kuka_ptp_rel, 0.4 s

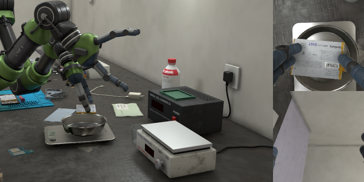R joints -2 45 91 4 -96 -4, 847 -171 299, 98 13 -17, 17 2 99, 126, tips 0 -75 145, 12 74 147, -12 74 147. L joints -26 32 101 7 -93 140, 635 -8 112, 26 23 -94, 50 -86 -8, 61, tips 0 39 145, 12 -34 147, -12 -44 147. Torso joints 444. Camera 1222 -1068 461, -35 90 -24, 93 37 2

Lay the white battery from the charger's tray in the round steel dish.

L: PTP_REL {A1 -0.29, A2 -1.14, A3 0.02, A4 0.67, A5 1.01, A6 -0.42}
L: GRIP(46.5)
